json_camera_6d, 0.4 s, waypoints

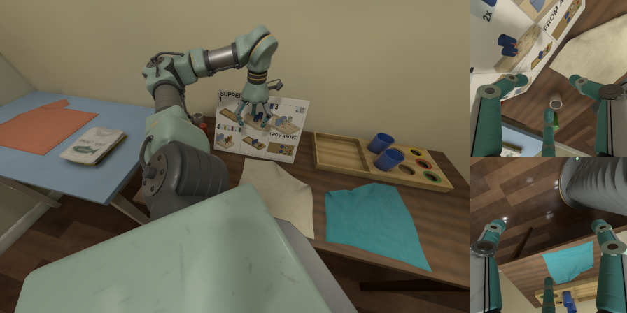R 427 302 161, 0 64 77, -42 -69 59, 142, tips 0 -82 147, 71 41 147, -71 41 147. L 68 -142 606, 0 64 77, 78 48 -40, 75, tips 0 45 146, 39 -23 146, -39 -23 146. Base. Head 65 50. Camera 597, 0 -64 -77
{"right": {"position": [0.427, 0.302, 0.161], "rotation": [-0.908, 0.322, -0.268, -0.419, -0.695, 0.585], "gripper": 0.142, "thumb": [0.000, -0.082, 0.147], "index": [0.071, 0.041, 0.147], "middle": [-0.071, 0.041, 0.147]}, "left": {"position": [0.068, -0.142, 0.606], "rotation": [0.624, -0.600, 0.500, 0.781, 0.475, -0.404], "gripper": 0.075, "thumb": [0.000, 0.045, 0.146], "index": [0.039, -0.023, 0.146], "middle": [-0.039, -0.023, 0.146]}, "base": [0.000, 0.000, 0.000], "head": [1.139, 0.869]}

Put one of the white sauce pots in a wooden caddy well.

{"right": {"position": [0.428, 0.302, 0.161], "rotation": [-0.908, 0.321, -0.268, -0.419, -0.695, 0.585], "gripper": 0.142, "thumb": [0.000, -0.082, 0.147], "index": [0.071, 0.041, 0.147], "middle": [-0.071, 0.041, 0.147]}, "left": {"position": [0.068, -0.142, 0.607], "rotation": [0.624, -0.600, 0.501, 0.782, 0.476, -0.403], "gripper": 0.075, "thumb": [0.000, 0.046, 0.146], "index": [0.040, -0.023, 0.146], "middle": [-0.040, -0.023, 0.146]}, "base": [-0.091, 0.072, 0.027], "head": [1.139, 0.869]}
